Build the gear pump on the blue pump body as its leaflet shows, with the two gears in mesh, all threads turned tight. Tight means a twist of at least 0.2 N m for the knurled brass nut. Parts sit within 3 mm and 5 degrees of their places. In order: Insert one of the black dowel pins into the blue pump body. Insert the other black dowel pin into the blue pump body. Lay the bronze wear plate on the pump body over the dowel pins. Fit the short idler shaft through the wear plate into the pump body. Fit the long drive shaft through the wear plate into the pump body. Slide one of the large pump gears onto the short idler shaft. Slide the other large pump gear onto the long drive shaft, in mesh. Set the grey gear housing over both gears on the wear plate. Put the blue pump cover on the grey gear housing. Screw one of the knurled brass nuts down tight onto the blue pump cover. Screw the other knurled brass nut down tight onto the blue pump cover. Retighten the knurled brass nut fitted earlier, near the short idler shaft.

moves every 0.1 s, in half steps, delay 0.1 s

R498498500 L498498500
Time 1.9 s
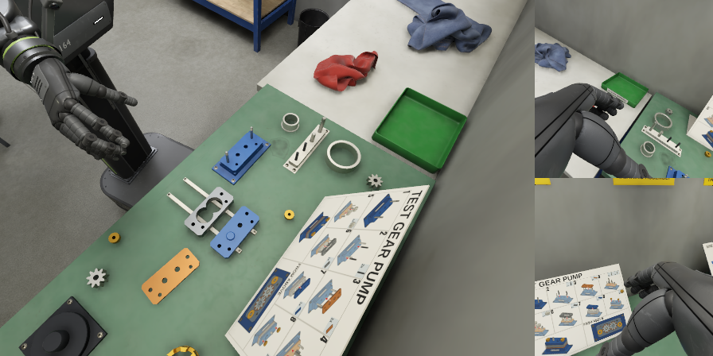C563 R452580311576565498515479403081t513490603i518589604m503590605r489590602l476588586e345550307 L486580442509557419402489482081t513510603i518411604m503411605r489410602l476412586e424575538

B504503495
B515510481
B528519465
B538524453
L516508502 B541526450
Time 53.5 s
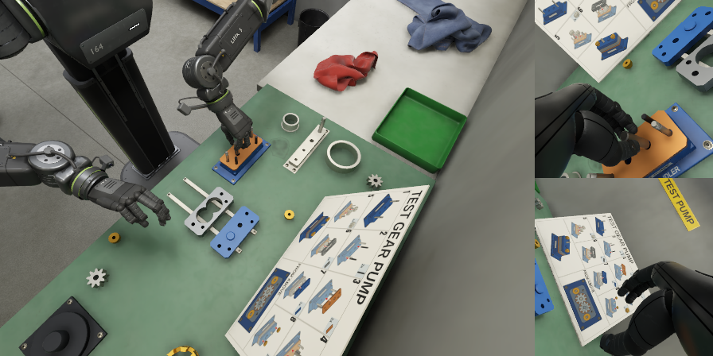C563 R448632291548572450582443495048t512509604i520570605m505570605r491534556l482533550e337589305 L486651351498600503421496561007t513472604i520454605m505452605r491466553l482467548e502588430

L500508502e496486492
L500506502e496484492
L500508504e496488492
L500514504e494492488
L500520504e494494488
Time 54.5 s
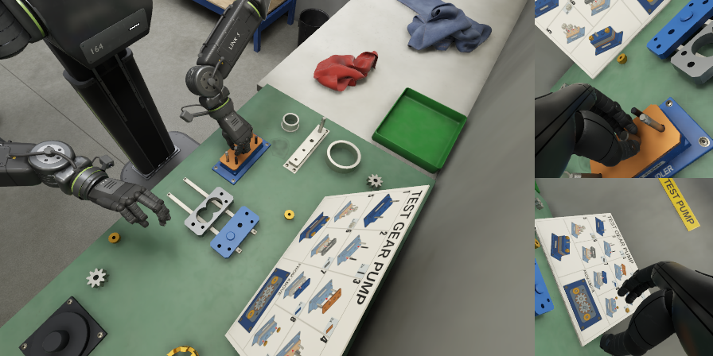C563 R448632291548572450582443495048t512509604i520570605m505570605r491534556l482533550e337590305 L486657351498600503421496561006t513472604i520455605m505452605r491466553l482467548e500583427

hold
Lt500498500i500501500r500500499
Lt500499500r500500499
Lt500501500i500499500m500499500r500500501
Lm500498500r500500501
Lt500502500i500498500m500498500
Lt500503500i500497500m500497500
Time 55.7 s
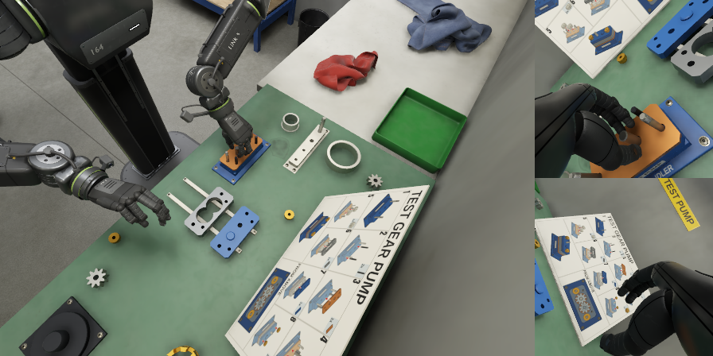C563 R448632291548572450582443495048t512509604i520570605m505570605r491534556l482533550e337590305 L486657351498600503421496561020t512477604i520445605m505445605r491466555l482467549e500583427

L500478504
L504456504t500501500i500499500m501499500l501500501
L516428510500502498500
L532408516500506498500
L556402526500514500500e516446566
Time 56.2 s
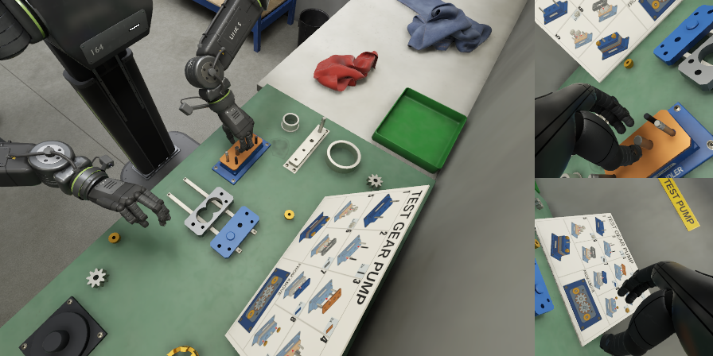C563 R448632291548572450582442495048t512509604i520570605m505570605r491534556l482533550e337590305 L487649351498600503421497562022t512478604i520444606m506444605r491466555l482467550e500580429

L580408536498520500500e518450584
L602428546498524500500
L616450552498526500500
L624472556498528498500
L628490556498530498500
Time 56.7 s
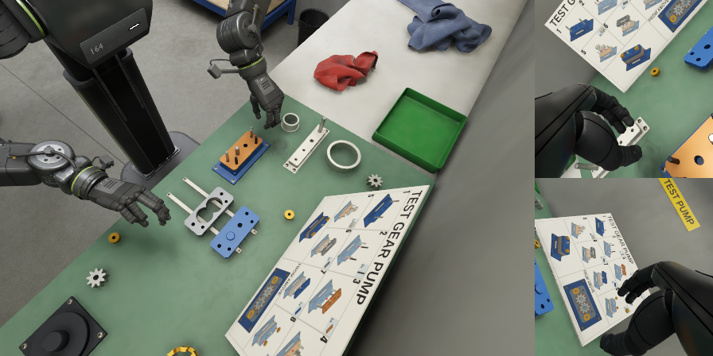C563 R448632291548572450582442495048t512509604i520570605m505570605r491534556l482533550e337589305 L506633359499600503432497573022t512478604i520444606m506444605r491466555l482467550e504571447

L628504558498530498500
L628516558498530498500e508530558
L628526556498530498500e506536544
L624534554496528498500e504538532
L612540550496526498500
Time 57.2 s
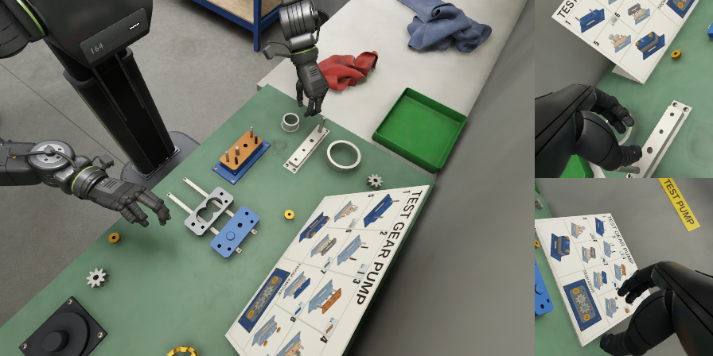C563 R449632291548572450582443495048t512509604i520570605m505570605r491534556l482533550e337589305 L533636371499600502450498586022t512478604i520444606m506444605r491466555l482467550e507577462

L594540542496522498500
L568536532498516498500
L544532522500510498500
L522520512
hold
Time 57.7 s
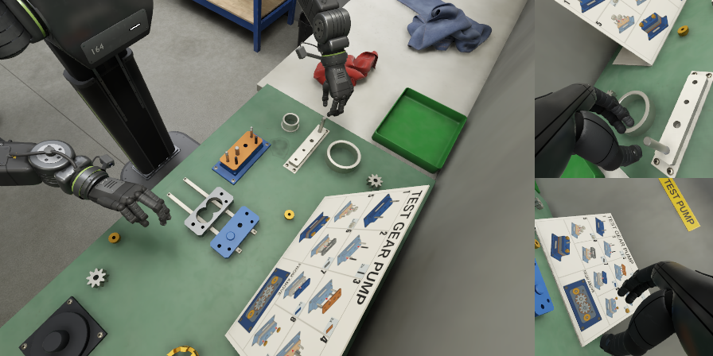C563 R449632291548572450582443495048t512509604i520570605m505570605r491534556l482533550e337590305 L550644378500600500461500592022t512478604i520444606m506444605r491466555l482467550e507585464

hold
L498500502
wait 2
L494508500
L488520498
L486534496
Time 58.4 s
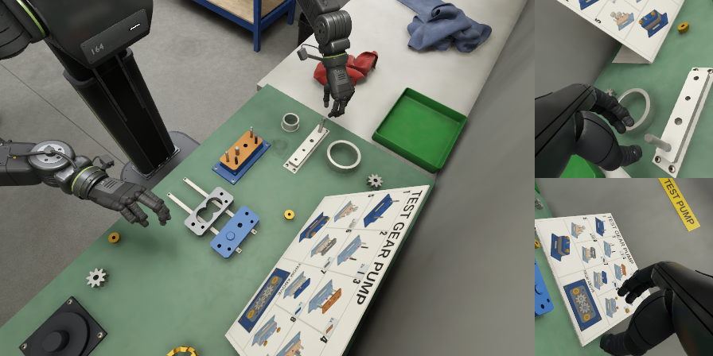C563 R449632291548572450582443495048t512509604i520570605m505570605r491534556l482533550e337590305 L551645378500600500462500592022t512478604i520444606m506444605r491466555l482467550e507586464

L486542496498502500500
L490544498
L494542500
L498536502500500500500
L498528502
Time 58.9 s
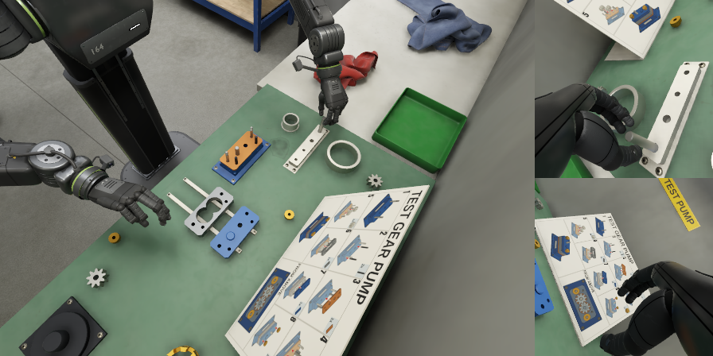C563 R449632291548572450582443495048t512509604i520570605m505570605r491534556l482533550e337590305 L549653377500600500463500593022t512478604i520444606m506444605r491466555l482467550e507590463

L498520502
L498512502
L498506502e500498494
hold
hold
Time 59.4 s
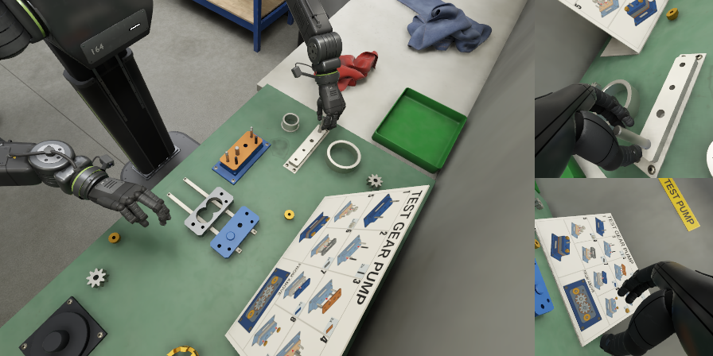C563 R449632291548572450582443495048t512509604i520570605m505570605r491534556l482533550e337590305 L549658377500600500462500593022t512478604i520444606m506444605r491466555l482467550e507592462

Lt500497500i500504500m500502500
Lt500495500i500506500m500505500
Lt500495500i500506500
Lt500496500i500506500m500505500
Lt500496500i500506500m500505500
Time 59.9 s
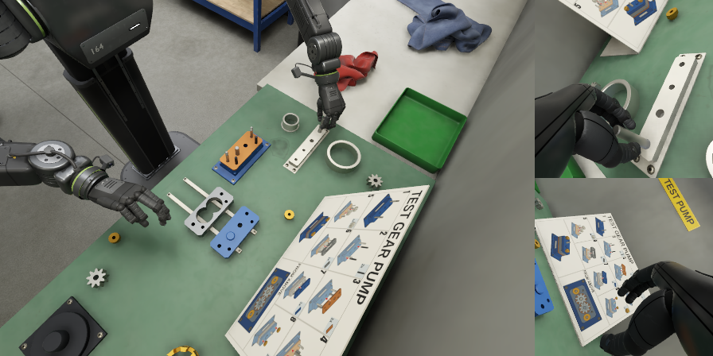C563 R449632291548572450582443495048t512509604i520570605m505570605r491534556l482533550e337590305 L549658377500600500462500593013t512474604i520449606m506448605r491466555l482467550e507592462

Lt500496500i500506500m500505500
Li500506499m500505500
Lt500497499i499503499m499501499
Lr500500499l500500499
L500496502r500500498l500500498
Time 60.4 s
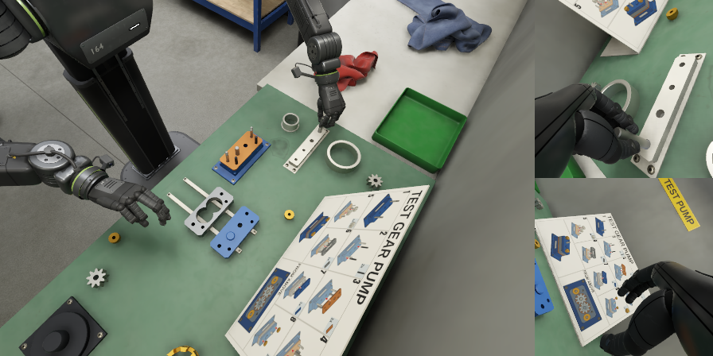C563 R449632291548572450582443495048t512509604i520570605m505570605r491534556l482533550e337590305 L549658377500600500462500593006t512472605i521455606m506453606r491466555l482467550e507592462

L500492502t501496499i500501499
L498486502r500500498
L498480502
L498474502
L498468502
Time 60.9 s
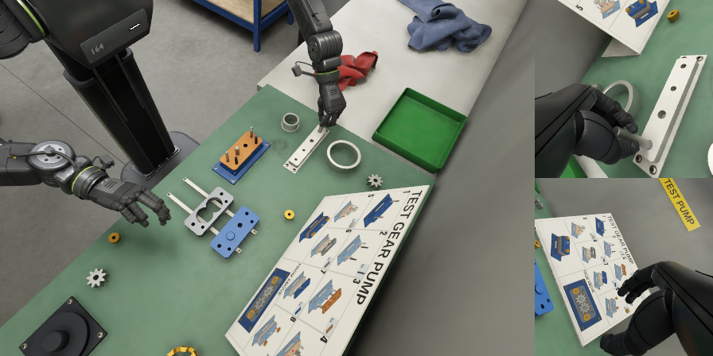C563 R449632291548572450582443495048t512509604i520570605m505570605r491534556l482533550e337590305 L549656377500600500462500593006t512471604i521454605m505452605r491466553l482467548e507591462

L498460502
L498458502
L498468502
hold
hold
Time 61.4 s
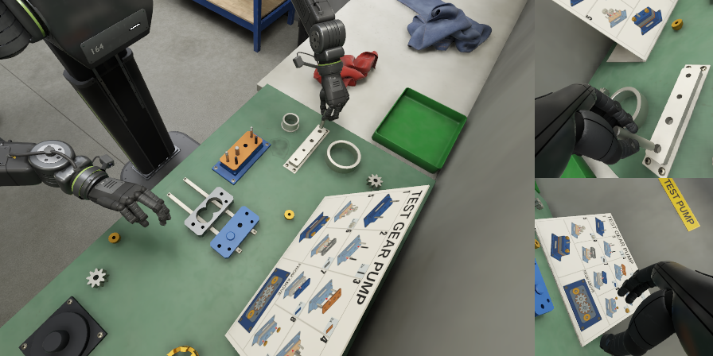C563 R449632291548572450582443495048t512509604i520570605m505570605r491534556l482533550e337590305 L549649377500600500462500593006t512471604i521454605m505451605r491466553l482467548e507588464

hold
hold
L484494496
L470490492
L448484486
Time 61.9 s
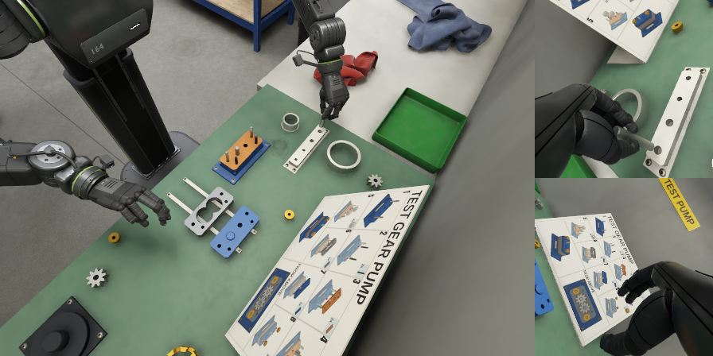C563 R449632291548572450582443495048t512509604i520570605m505570605r491534556l482533550e337590305 L548648377500600500462500593006t512471604i521454605m505451605r491466553l482467548e507588464

L428480480e498470502
L408474474
L394472468
L386472466502500500500
L384474464
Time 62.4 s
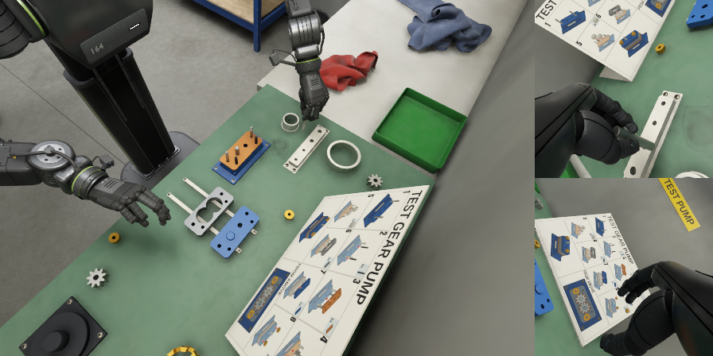C563 R449632291548572450582443495048t512509604i520570605m505570605r491534556l482533550e337589305 L531644371501600500462500593006t512471604i521454605m505451605r491466553l482467548e507582465

L384474464
L384476464500500500500
L382480466e496478456
L384486466e494478446
L396496470500500500500e494488444
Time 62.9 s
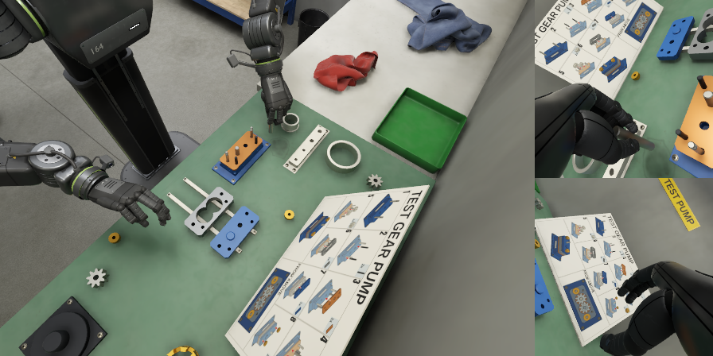C563 R449632291548572450582443495048t512509604i520570605m505570605r491534556l482533550e337589305 L506639363501600501462500592006t513471604i521454605m505451605r491466553l482467548e507577459

L412504474
L438514484
L462516490
L482512498
hold
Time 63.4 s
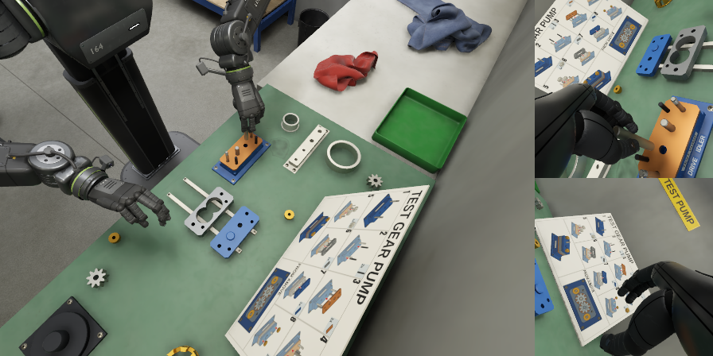C563 R448632291548572450582443495048t512509604i520570605m505570605r491534556l482533550e337589305 L492641358501600501462500592006t513471604i521454605m505451605r491466553l482467548e506576450

hold
Lt499497499l500499499
hold
L500500502
L500502502
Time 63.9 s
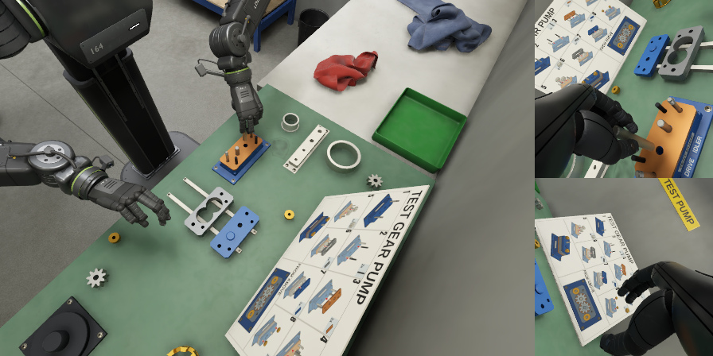C563 R448632291548572450582443495048t512509604i520570605m505570605r491534556l482533550e337589305 L491641358501600501462500592006t512471604i521454605m505451605r491466552l482466547e506577449

L500508504
L502510504
L502510504498500498500
L500512504
L498516504
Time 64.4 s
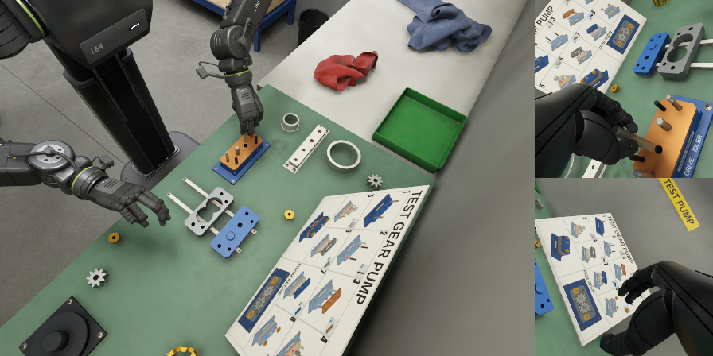C563 R448632291548572450582443495048t512509604i520570605m505570605r491534556l482533550e337589305 L491643358502600500462500592006t511471604i521454605m505451605r491466552l482466547e506578449

L498520504500500500500
L500522502
L500522502t501497499i499502499
L500518502
L500514502
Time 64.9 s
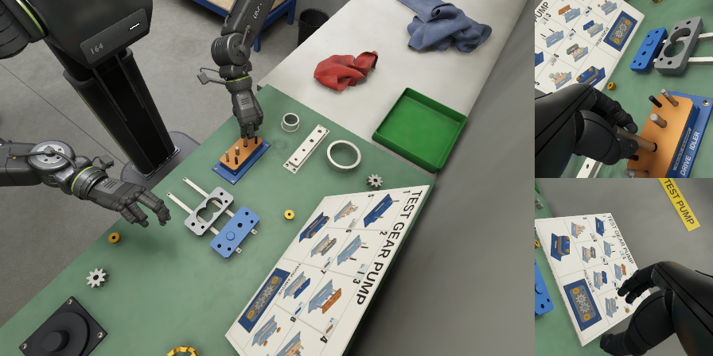C563 R448632291548572450582443495048t512509604i520570605m505570605r491534556l482533550e337589305 L491648358502600500462500592006t512471604i520454605m505451605r491466552l482466547e506581448

L500508502
L498506504
L498508504
L498512504
L500518502
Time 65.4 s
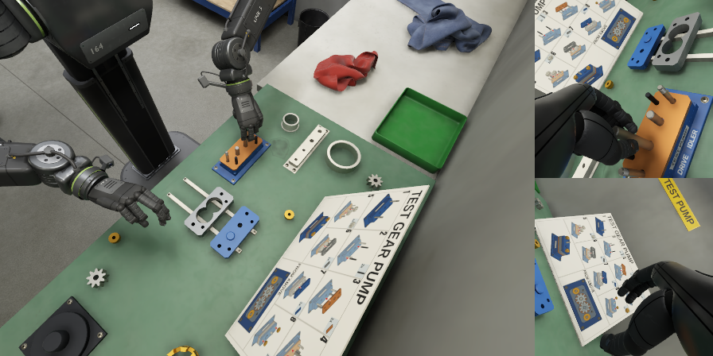C563 R448632291548572450582443495048t512509604i520570605m505570605r491534556l482533550e337589305 L491650358502600500462500592006t512471604i520454605m505451605r491466552l482466547e506583448

L500520502e500510494
L500516502e500504496
L500510502
hold
hold
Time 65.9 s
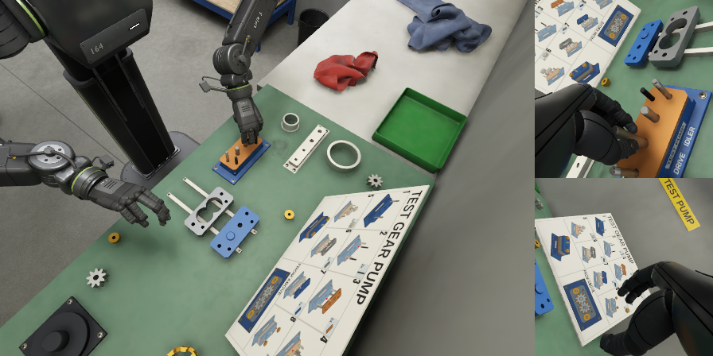C563 R448632291548572450582443495048t512509604i520570605m505570605r491534556l482533550e337589305 L491654358502600500462501593006t512471604i520454605m505451605r491466552l482466547e506584447

hold
Lt501498500i500501500
Lt500499500
Lt500501500i500499500m500499500
Lt500501500m500498500
Lt500502500i500498500m500497500
Lt500503500i500497500m500497500
Lt500505500i500493500m500495500
Lt501503500i500493500r500500502l500500501
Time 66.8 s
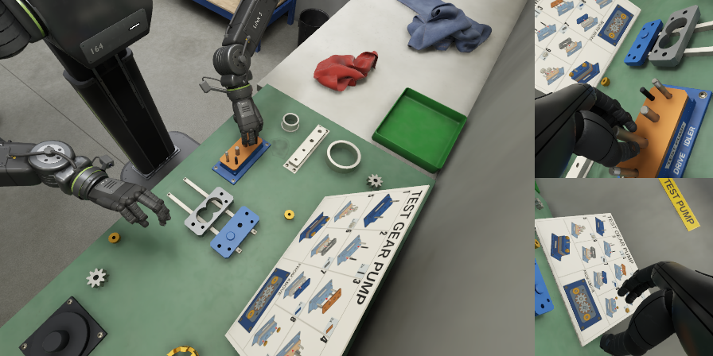C563 R448632291548572450582443495048t512509604i520570605m505570605r491534556l482533550e337589305 L491654358502600500462500592012t512474604i520451605m505448605r491466552l482466547e506584447

Ll500501502
hold
R496500500 L498496504r500500501
R482508490506502506500 L498478504r500500501l501500501
R464518478514502514500 L500454504t500503500i500497500m500497500
R440532464522504526500 L502422504t500508500i500491500m500491500
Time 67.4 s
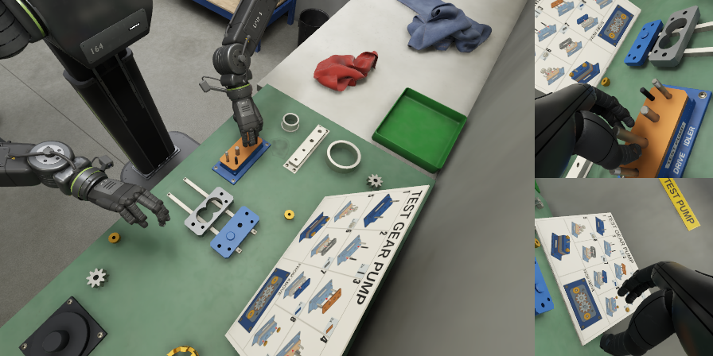C563 R448632291547573450582443494048t512509604i520570605m505570605r491534556l482533550e336589305 L491653358502600500462500592019t513477604i520445605m505445605r492466555l482467549e506584447

R420544450532504532500 L504398506498500498500t500514500i500486500m500487500e494440518
R406552440538506538500 L508376508496500496500t500511500m500489500
R398558434544506540500 L514364510496500494500
R394564432546506540500 L520360514494498492500
R396566434548504538500 L528360518492498488500e486440544
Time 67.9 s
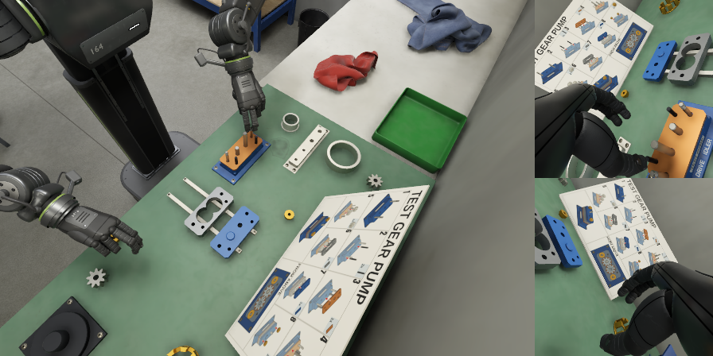C563 R431643280526591467592467481048t512509604i520570605m505570605r491534556l482533550e326591311 L493632359504600498462503592047t512490604i520431605m505431605r492466555l482467550e505572452

R406566442544504534500 L538364524488498484500e486448550
R422560452538504528500 L546368530486498482500e486456558
R444550468528502520500 L560378538480498478500e486470566
R464538480518502512500 L574390544476496472500
R480524492 L590414554472496464500
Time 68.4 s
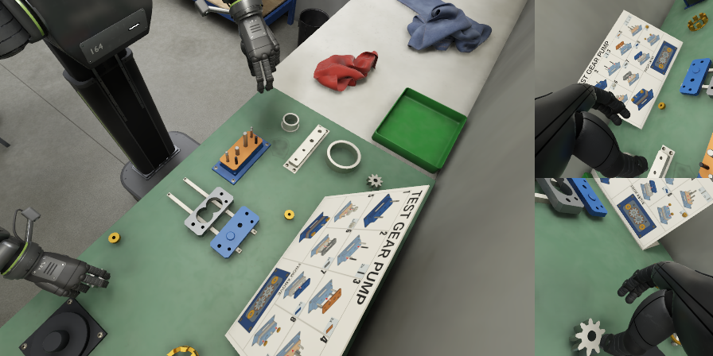C563 R411657268503600496596496472048t512509604i520570605m505570605r491534556l482533550e326591311 L502603363515598489462516591048t512491604i520430605m505430605r492466555l482467550e502562464

L602444560468494460500
R498502500500500502500 L608492562466494458500
R500498502 L608538562466494460500
L592580554470494464500
L574610544474496470500e498590556
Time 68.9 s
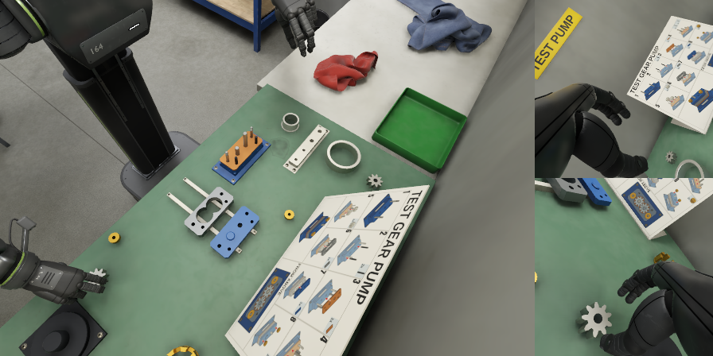C563 R409660267500600500596500472048t512509604i520570605m505570605r491534556l482533550e328591310 L524594374542586469467546582048t512491604i520430605m505430605r492466555l482467550e501570483

L552630532482498478500
L534638524486500484500
L520630516492500490500
L512614512494500494500
L506588508
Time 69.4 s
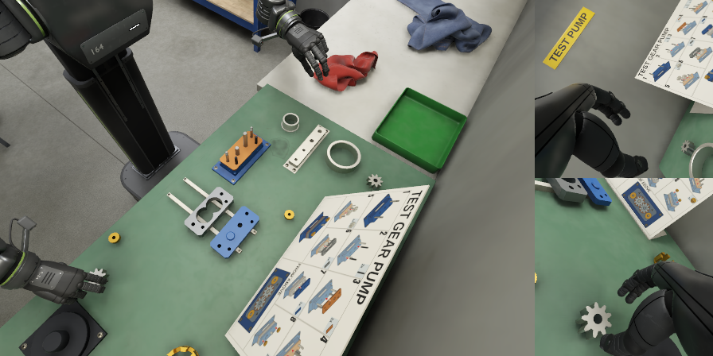C563 R409660267500600500596500472048t512509604i520570605m505570605r491534556l482533550e327591310 L536619380555573459474561575048t512491604i520430605m505430605r492466555l482467550e501588490

L502562504
L500536502
L498516502
hold
hold
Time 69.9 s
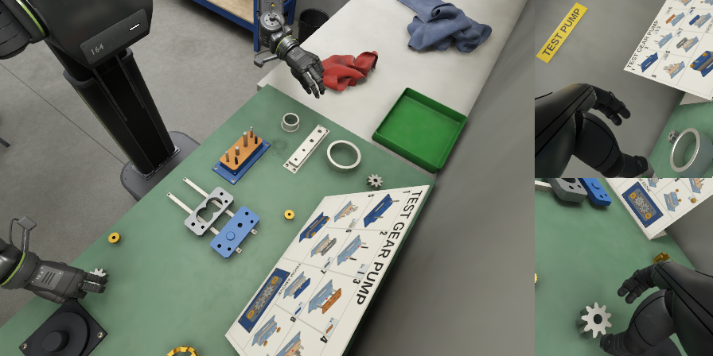C563 R409660267500600500596500472048t512509604i520570605m505570605r491534556l482533550e327591310 L537632381556572459474562574048t512491604i520430605m505430605r492466555l482467550e501595490

hold
R498506508
R498512514
R498520518
R498524516
R498526512
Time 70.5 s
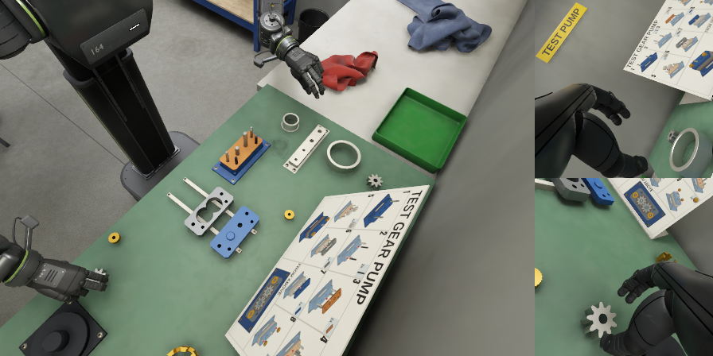C563 R409662268500600500596500472048t512509604i520570605m505570605r491534556l482533550e327592310 L537632381556572459474562574048t512491604i520430605m505430605r492466555l482467550e501595490

R498526506
R498522504
R500518502
R500512502
hold
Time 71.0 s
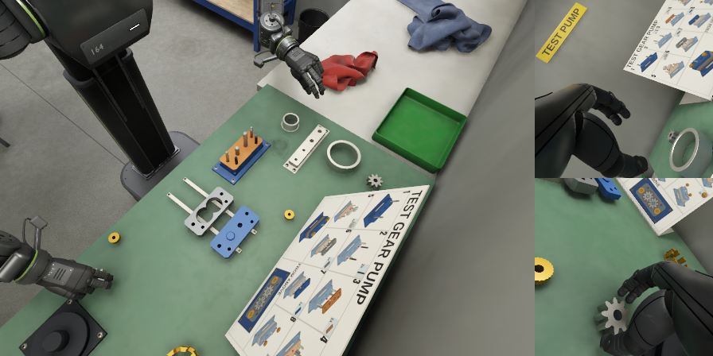C563 R408668269500600500596500472048t512509604i520570605m505570605r491534556l482533550e328592309 L537632381556572459474562574048t512491604i520430605m505430605r492466555l482467550e501595490

hold
R498500502
Rt500503500i500497500m500497500
Rt500505500i500495500m500495500
Rt500505500i500495500m500495500
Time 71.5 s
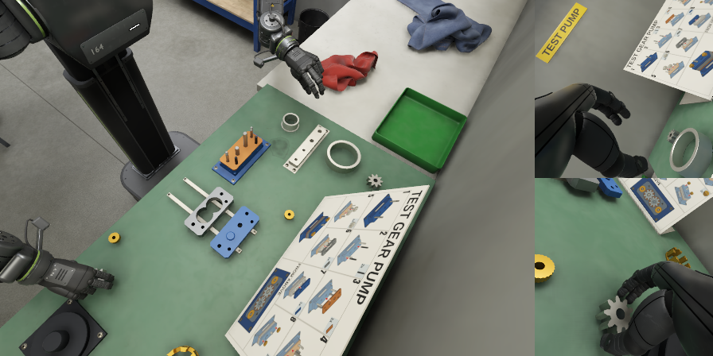C563 R408669269500600500596500472045t513511604i520568605m505568605r491534556l482533550e329592309 L537632381556572459474562574048t512491604i520430605m505430605r492466555l482467550e501595490

Rt500504500i500495500m500495500
Rt500504500i500495500m500495500
Rt500504500i500495500m500495500
Rt500504500i500494500m500495500
Rt500499500i500494500m500495500
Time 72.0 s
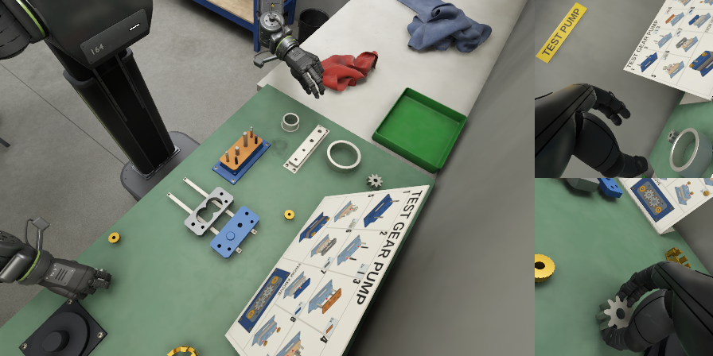C563 R408669269500600500596500472031t513516604i520560606m505560605r491534556l482533550e329592309 L537632381556572459474562574048t512491604i520430605m505430605r492466555l482467550e501595490

Ri500494500m500499500
Rt500505499i500498499m500499499
Rt501513498i499498499m500497499r500500498l500500498
Rt501518496i499495498m500493497l501500498
Rt501516497i499493498r500500497l501500498
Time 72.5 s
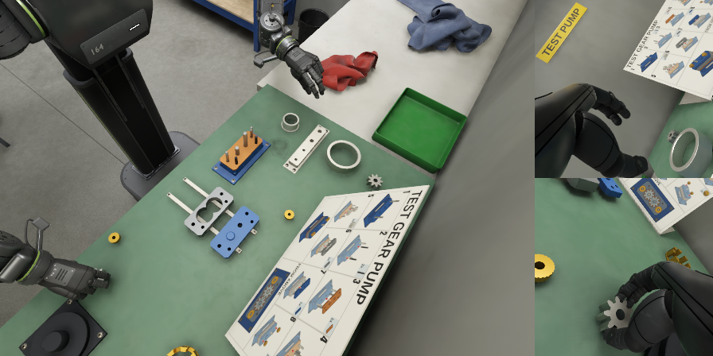C563 R408669269500600500596500472028t513518604i520558605m505558605r491534554l482533549e329592309 L537632381556572459474562574048t512491604i520430605m505430605r492466555l482467550e501595490

R500496502i499491498m500492497l501500498
R500492502i499492498r500500498
R500486504r500500498l500500498
R500480504r500500498l500500498
R498474504
R498470502r500500498l500501498
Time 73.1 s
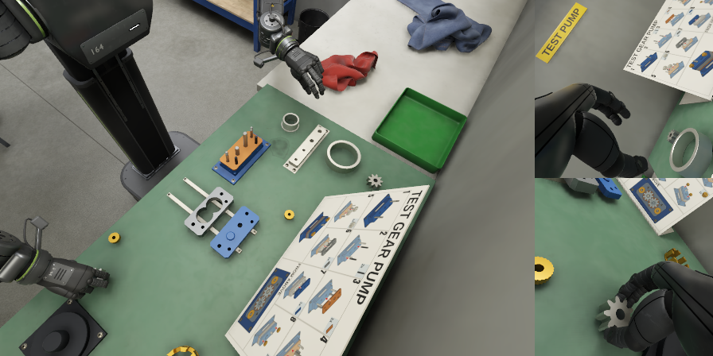C563 R408667269500600500596500472027t513518604i520557605m506558605r492534551l482533546e328592310 L537632381556572459474562574048t512491604i520430605m505430605r492466555l482467550e501595490

R500468502
R500468502
R500478502r500501498l500501499
hold
hold
